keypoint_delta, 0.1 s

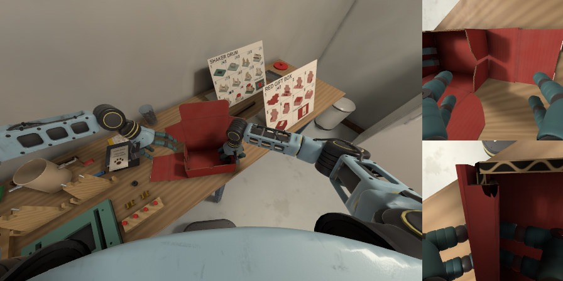R 97 633 321, 0 100 -1, -99 0 -12, 5, tips 19 -13 106, 19 9 105, -19 9 105, -19 -11 105. L -200 499 291, 42 91 5, -90 42 -11, 104, tips 18 60 131, 19 -60 131, -19 -60 131, -19 60 131. Base. Head -5 56. Camera 650, 0 83 56, 100 0 0

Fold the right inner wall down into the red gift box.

R500500499496499499506499500t500503498i500496498m500495496r500506496 L500501500496501500504497501t500500500i500500500m500500500r500500500 B500500500
